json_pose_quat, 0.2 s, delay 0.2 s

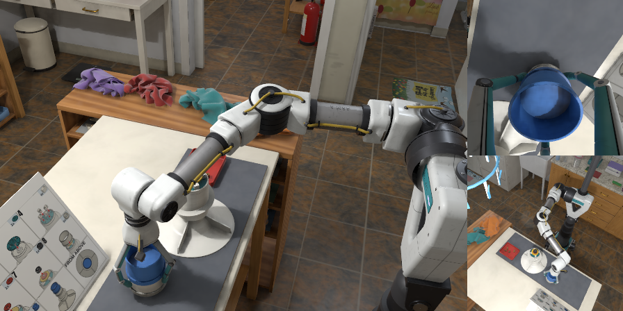R 654 104 40, 0 0 -100, 99 -13 0, 83, tips 0 -47 199, 41 24 199, -42 25 199. Base. Camera 322 717 979, 15 -76 -63, -97 -23 4
{"arm": {"position": [0.654, 0.104, 0.040], "rotation": [0.001, 0.753, 0.658, 0.000], "gripper": 0.083, "thumb": [0.000, -0.047, 0.199], "index": [0.041, 0.024, 0.199], "middle": [-0.042, 0.025, 0.199]}, "base": [0.000, 0.000, 0.000]}

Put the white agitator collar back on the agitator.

{"arm": {"position": [0.654, 0.102, 0.084], "gripper": 0.068, "thumb": [0.000, -0.025, 0.196], "index": [0.014, 0.008, 0.194], "middle": [-0.015, 0.008, 0.195]}}
